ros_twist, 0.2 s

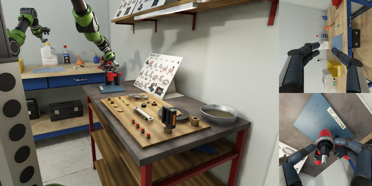R 670 -92 983, 0 0 -100, 4 100 0, 44, tips 0 -32 129, 12 28 130, -12 29 130. L 611 414 1241, 90 33 -30, -29 -10 -95, 30, tips 0 24 145, 12 -23 146, -12 -23 146. Base. Camera -504 -705 1223, 91 29 -30, 31 -95 1

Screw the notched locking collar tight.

right_twist: {linear: {x: -0.007, y: -0.003, z: 0.001}, angular: {x: 0.01, y: 0.01, z: 1.99}}
right_gripper: {position: 0.046}
right_thumb: {thumb_x: 0.000, thumb_y: 0.000, thumb_z: 0.000}
right_index: {index_x: 0.000, index_y: 0.000, index_z: 0.000}
right_middle: {middle_x: 0.000, middle_y: 0.000, middle_z: 0.000}
left_twist: {linear: {x: 0.000, y: 0.000, z: 0.000}, angular: {x: 0.00, y: 0.00, z: 0.00}}
left_gripper: {position: 0.030}
left_thumb: {thumb_x: 0.000, thumb_y: 0.000, thumb_z: 0.000}
left_index: {index_x: 0.000, index_y: 0.000, index_z: 0.000}
left_middle: {middle_x: 0.000, middle_y: 0.000, middle_z: 0.000}
cmd_vel: {linear: {x: 0.000, y: 0.000}, angular: {z: 0.00}}
